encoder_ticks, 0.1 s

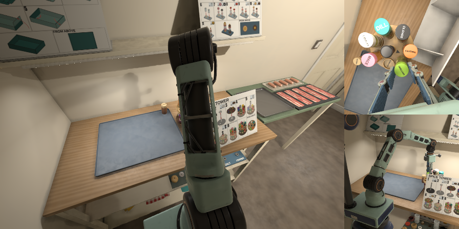R joints 6 38 -26 79 17 68 16, 554 -223 1092, -1 0 -100, -76 -64 1, 42. Torso joints 435. Base. Head -20 43. Camera -2 106 1577, 69 -25 -68, -35 -94 0
2118,2478,1747,2942,2239,2819,2227,42,435,0,0,2048,1818,2534

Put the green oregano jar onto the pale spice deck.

2118,2481,1749,2950,2240,2807,2226,33,435,0,0,2048,1818,2534
